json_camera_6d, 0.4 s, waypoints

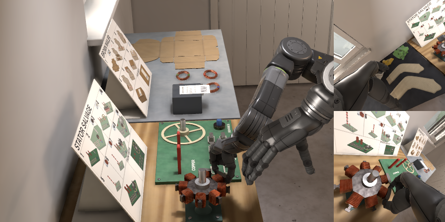R 154 178 1496, 5 89 45, -59 -34 73, 18, tips 15 24 124, 14 69 125, 6 45 63, -10 42 56, -22 41 51. L 214 113 1028, 6 89 45, 100 -6 -1, 96, tips 15 12 123, 21 -106 124, 4 -106 125, -13 -107 122, -28 -104 102. Base. Camera 939, -5 -89 -45
{"right": {"position": [0.154, 0.178, 1.496], "rotation": [-0.804, 0.307, -0.509, -0.592, -0.338, 0.731], "gripper": 0.018, "thumb": [0.015, 0.024, 0.124], "index": [0.014, 0.069, 0.125], "middle": [0.006, 0.045, 0.063], "ring": [-0.010, 0.042, 0.056], "little": [-0.022, 0.041, 0.051]}, "left": {"position": [0.214, 0.113, 1.028], "rotation": [-0.015, -0.453, 0.891, 0.998, -0.059, -0.013], "gripper": 0.096, "thumb": [0.015, 0.012, 0.123], "index": [0.021, -0.106, 0.124], "middle": [0.004, -0.106, 0.125], "ring": [-0.013, -0.107, 0.122], "little": [-0.028, -0.104, 0.102]}, "base": [0.000, 0.000, 0.000]}

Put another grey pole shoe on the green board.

{"right": {"position": [0.159, 0.175, 1.485], "rotation": [-0.872, 0.262, -0.413, -0.487, -0.376, 0.789], "gripper": 0.003, "thumb": [0.016, 0.040, 0.120], "index": [0.017, 0.053, 0.120], "middle": [0.006, 0.045, 0.063], "ring": [-0.010, 0.044, 0.055], "little": [-0.022, 0.042, 0.051]}, "left": {"position": [0.214, 0.113, 1.028], "rotation": [-0.015, -0.454, 0.891, 0.998, -0.059, -0.013], "gripper": 0.096, "thumb": [0.015, 0.012, 0.123], "index": [0.021, -0.106, 0.124], "middle": [0.004, -0.106, 0.125], "ring": [-0.013, -0.107, 0.122], "little": [-0.028, -0.104, 0.102]}, "base": [0.000, 0.000, 0.000]}
